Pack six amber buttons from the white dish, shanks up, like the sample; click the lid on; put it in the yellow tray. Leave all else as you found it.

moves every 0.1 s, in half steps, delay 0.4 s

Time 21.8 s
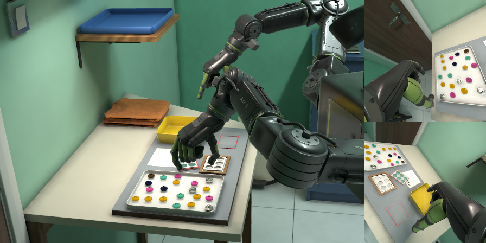C524 R521643615500600500402501479072t515488623i515605624m506543574r490540566l479539560e613591651 L500649518499600500597501523039t516491617i515417618m506457575r490460566l478461560e546610450

L494530501501494502500t500498499i500505499m500499500r500500501l501500500
L494530501499496503500i501505499r500500501
L495530503498496501500t500499500m500500501
L495530503500496500500t501498500
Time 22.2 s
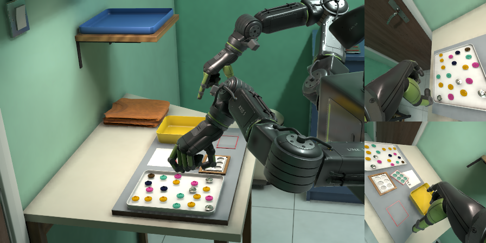C524 R521643615500600500402501479072t515488623i515605624m506543574r490540566l479539560e613591651 L498655518498600500597502526024t516480607i516425609m506457575r490460566l478461560e544613451

L496532502501496502500t500497499i500504499m500500499r500500499l500500499
L496530500499496503500t501499500i500501500m500500499r500500499l500501500
L497530499501496502500r500499500e495510509
L497530499501496502500t500501501i500498501m500500501r500500501
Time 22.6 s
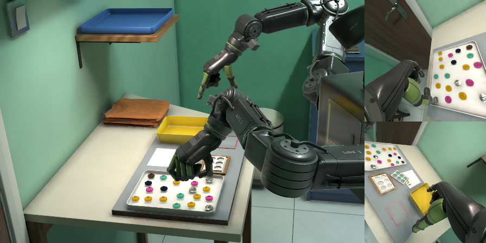C524 R521643615500600500402501479072t515488623i515605624m506543574r490540566l479539560e613591651 L497662519498600499596502529019t516477606i517430607m506456575r490460566l479461560e543616453

L497530499498496501500
L500528500498496501500l500499500
L500524500501496502500
L502518499
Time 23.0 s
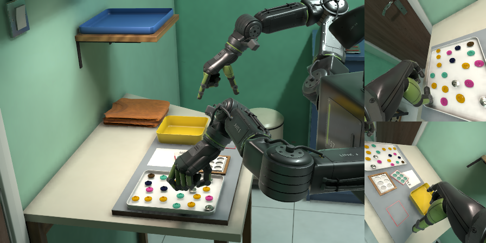C524 R521643615500600500402501479072t515488623i515605624m506543574r490540566l479539560e613591651 L496669519496600499595504532016t517475606i517431607m506456574r490460566l479461560e542620454

L501514497500498500500
L501510497
L499506498500498500500
hold
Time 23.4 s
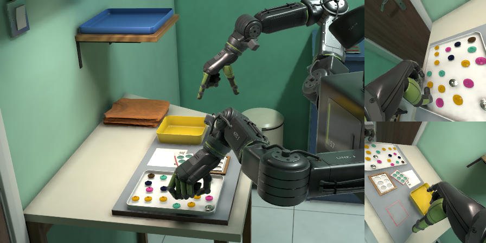C524 R521643615500600500402501479072t515488623i515605624m506543574r490540566l479539560e613591651 L496675520496600499594504535017t517476607i517430608m506456575r490460566l479461560e541623455

L501500497
hold
hold
L500498500
